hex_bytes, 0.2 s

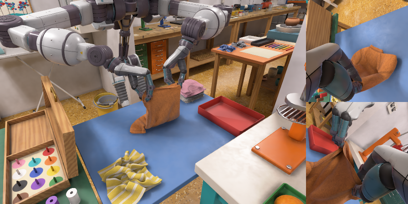R -44 387 692, 30 90 -30, 94 -33 -6, 0, tips 20 48 153, 30 63 155, 4 59 154. L 99 385 785, 17 86 -48, 94 -28 -18, 0, tips 21 -53 151, 27 -68 153, 6 -66 153. Base. Camera 585, -2 51 86, 100 5 0

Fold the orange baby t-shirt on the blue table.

7E281584C800800800FEF8008008008008008008008008007F381A84E8188087D9FFF800800800800800800800800800800800800
